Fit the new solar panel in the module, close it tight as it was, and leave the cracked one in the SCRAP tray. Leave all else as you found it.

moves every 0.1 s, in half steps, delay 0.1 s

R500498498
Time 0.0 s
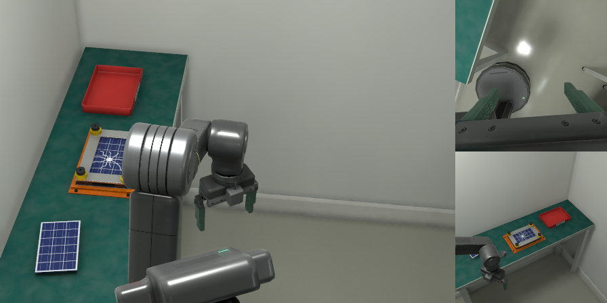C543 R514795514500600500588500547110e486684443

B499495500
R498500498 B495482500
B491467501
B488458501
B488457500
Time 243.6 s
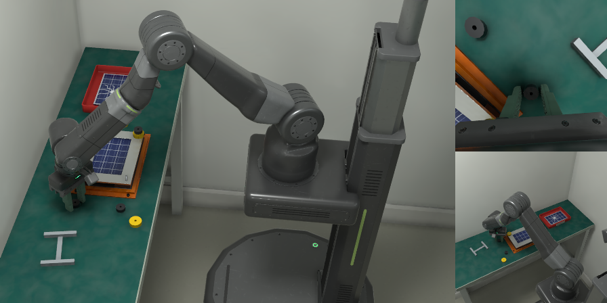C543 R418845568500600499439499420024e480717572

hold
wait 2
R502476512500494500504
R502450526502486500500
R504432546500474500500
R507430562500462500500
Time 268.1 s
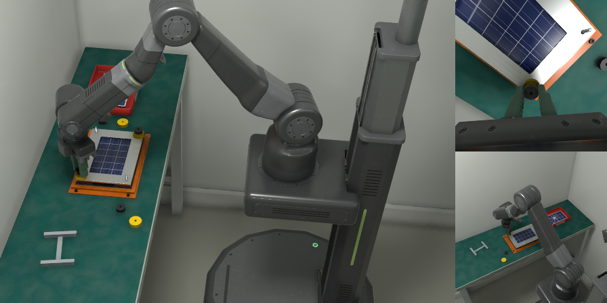C543 R419835589500600500562500421023e483709584

hold
hold
R500498502500500500500
hold
hold
hold
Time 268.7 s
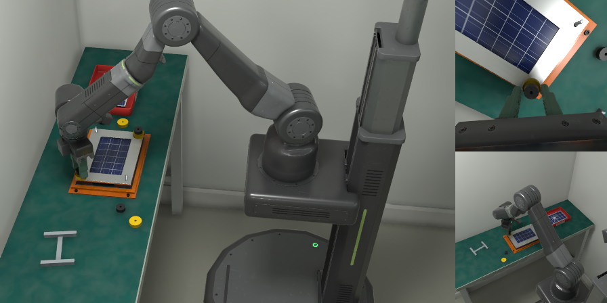C543 R419835589500600500555500416034e483709584

R502500500500452502500
R502500500500404502500
R502498500500388500500
R502498500500386500500
R502498502500386500500
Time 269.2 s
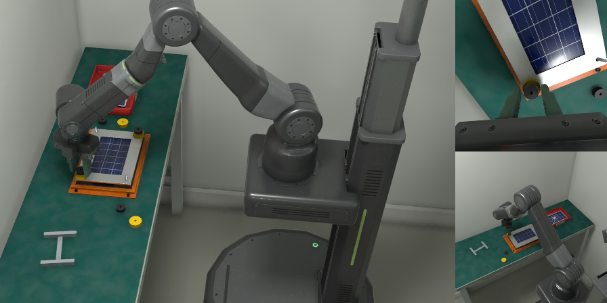C543 R419835588500600500595500469034e483709584

R502498502500388500500
R502498500500386500500
R502498500500386500500
R502498500500386500500
R502498502500386500500
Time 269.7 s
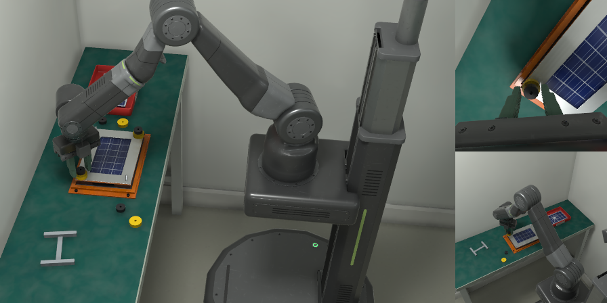C543 R419835589500600500572500569034e483709584

R502500502500386500500
R502500500500388500500
R502498500500388500500
R502498500500386500500
R502498500500386500500
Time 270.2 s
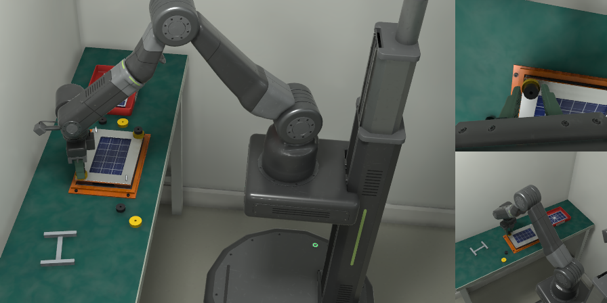C543 R419835589500600500473500596034e483709584

R502498500500386500500
R502498502500386502500
R502500502500394502466
R502500500500430500500
R500498500500470500500
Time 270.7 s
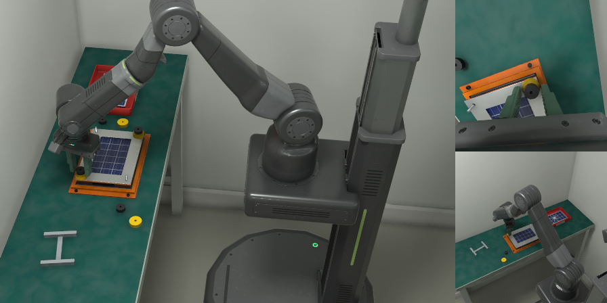C543 R420835589500600500404500528034e483709584

R500498500500490500500
hold
hold
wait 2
R502498502500546500500
R502498502500592500500
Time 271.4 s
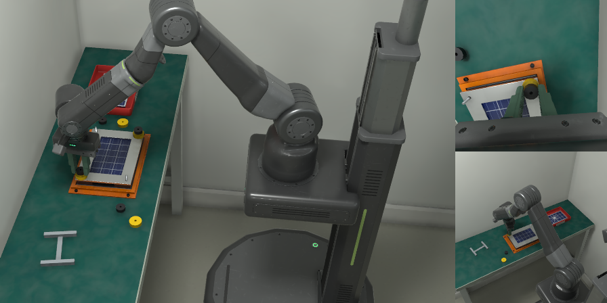C543 R419835589500600500402500520023e483709584

R502498500500606500500
R502498500500606500500
R502498500500608500500
R502498500500608500500
R502498500500608500500
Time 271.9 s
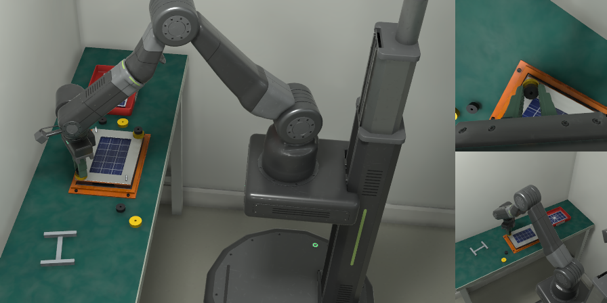C543 R419835589500600500459500591023e483709584

R502498502500606500500
R502498502500606500500
R502498502500608500500
R502498500500608500500
R502498500500608500500
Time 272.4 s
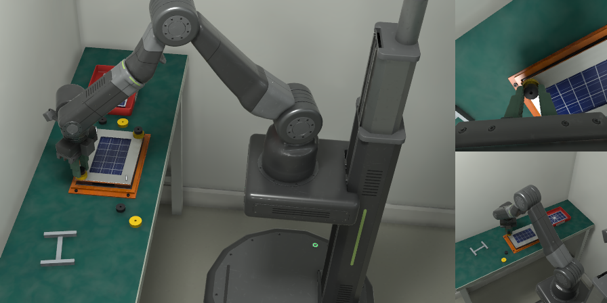C543 R419835589500600500556500583023e483709584

R502498502500608500500
R502498502500608500500
R502498502500608500500
R502498502500606500500
R502498502500606500500
